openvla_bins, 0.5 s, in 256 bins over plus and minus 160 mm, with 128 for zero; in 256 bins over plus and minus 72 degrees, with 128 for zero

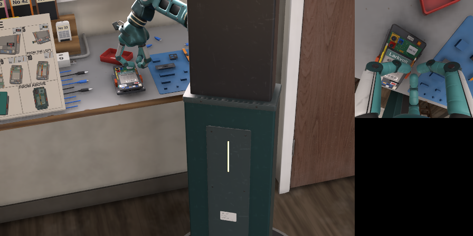R -134 -173 1969, 5 82 57, 97 -18 17, 15, tips 0 -16 137, 13 8 137, -13 8 136. Base. Camera 979, -5 -83 -55

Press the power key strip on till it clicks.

127 125 126 128 128 128 23 128 130 128 126 127 128 130 127 128 128 128 128
